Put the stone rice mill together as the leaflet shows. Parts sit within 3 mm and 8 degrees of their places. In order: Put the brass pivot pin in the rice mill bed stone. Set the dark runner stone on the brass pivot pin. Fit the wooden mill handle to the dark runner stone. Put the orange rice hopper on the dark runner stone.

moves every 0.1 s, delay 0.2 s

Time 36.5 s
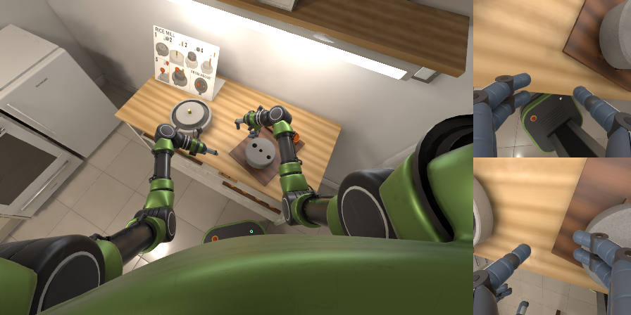C566 R516701374467593516589536471050t500466645i512533647m488533646e552653274 L471708352542589517587466463050t500534646i512467646m488467646e441650264

R563499466505486514500 L564499510487494489500
R562503467504486514500 L567499510487493488500
R558506469504487513500 L566499510487493488500
R549512474503489511500 L559499509489493489500
R537516479502491509500 L549499507491494491500
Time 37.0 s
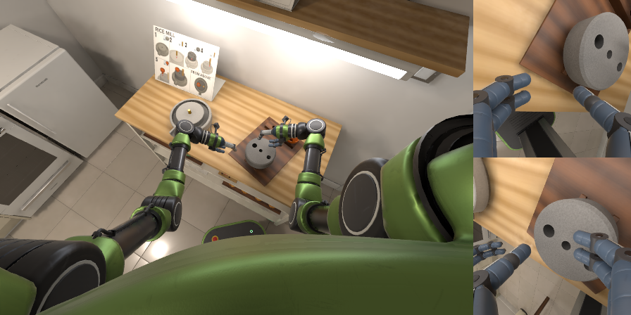C566 R540701361447583515583555491050t500466645i512533647m488533646e556653270 L496708356553584506583449477050t500534646i512467646m488467646e446647273

R523517486 L535499504494495493500
R512514492 L523499503496497495500
R505509495500498501500 L514500501498498496500
L509499501
hold
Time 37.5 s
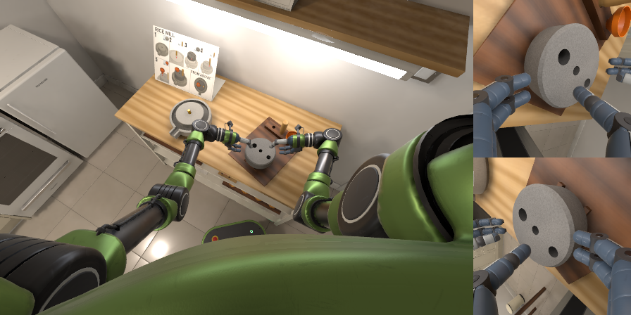C566 R549707356439578512579562499050t500466645i512533647m488533646e560652274 L511708359561579502579440487050t500534646i512467646m488467646e450643279

L502499499500499499500
hold
R499500499
L499499499500500500500
hold
R499503499 L498503499
